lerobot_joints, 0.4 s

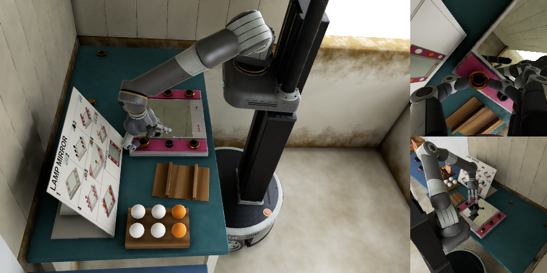R joints -77 53 -52 108 27 62 122, 457 273 898, -6 -17 -98, -69 -70 17, 35, tips 0 -31 158, 30 99 175, 0 28 160, -30 105 172. Torso joints 812. Base. Camera 332 1178 1923, -8 -68 -73, -99 0 11
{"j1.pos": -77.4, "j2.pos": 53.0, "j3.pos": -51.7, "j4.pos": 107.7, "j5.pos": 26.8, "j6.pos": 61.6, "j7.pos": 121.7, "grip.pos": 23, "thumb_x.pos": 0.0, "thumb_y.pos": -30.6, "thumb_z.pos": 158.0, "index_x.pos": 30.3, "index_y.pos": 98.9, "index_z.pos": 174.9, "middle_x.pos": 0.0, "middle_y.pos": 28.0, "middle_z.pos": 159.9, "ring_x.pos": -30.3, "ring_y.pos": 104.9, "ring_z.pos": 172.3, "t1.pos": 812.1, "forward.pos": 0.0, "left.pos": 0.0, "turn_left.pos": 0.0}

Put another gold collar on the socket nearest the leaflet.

{"j1.pos": -78.3, "j2.pos": 50.8, "j3.pos": -51.5, "j4.pos": 112.1, "j5.pos": 31.9, "j6.pos": 55.2, "j7.pos": 120.6, "grip.pos": 13, "thumb_x.pos": 0.0, "thumb_y.pos": -26.8, "thumb_z.pos": 156.0, "index_x.pos": 30.3, "index_y.pos": 98.6, "index_z.pos": 175.1, "middle_x.pos": 0.0, "middle_y.pos": 22.7, "middle_z.pos": 158.1, "ring_x.pos": -30.3, "ring_y.pos": 107.6, "ring_z.pos": 170.6, "t1.pos": 812.1, "forward.pos": 0.0, "left.pos": 0.0, "turn_left.pos": 0.0}
